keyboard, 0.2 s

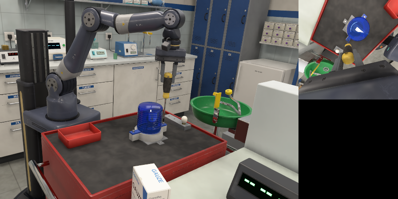R 88 245 967, 0 100 1, -100 0 0, 31. Camera 1358, 2 33 95, 100 -7 0

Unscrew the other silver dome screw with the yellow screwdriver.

> d1 s1 e25 x9
